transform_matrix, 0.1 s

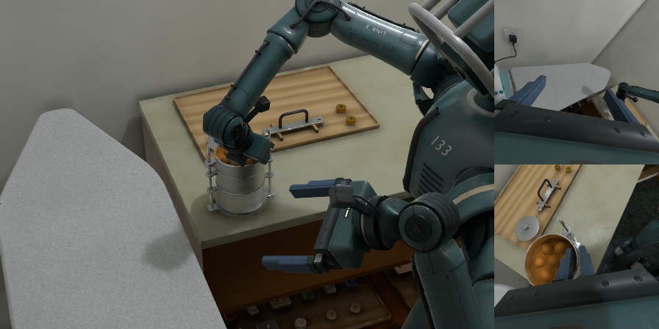R 441 -250 149, -30 -56 -77, -87 49 -2, 13. L 362 312 450, 84 -37 -40, -27 -92 28, 110. Base. Camera 333 1161 1199, 8 -79 -60, -100 -8 -2
right matrix: -0.390 -0.872 -0.296 0.441 -0.667 0.489 -0.562 -0.250 0.635 -0.021 -0.772 0.149; gripper: 0.013
left matrix: 0.467 -0.267 0.843 0.362 0.133 -0.921 -0.365 0.312 0.874 0.283 -0.395 0.450; gripper: 0.110
base: 0.000 0.000 0.000

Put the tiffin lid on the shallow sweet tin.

right matrix: -0.379 -0.880 -0.286 0.448 -0.674 0.474 -0.566 -0.260 0.634 -0.022 -0.773 0.173
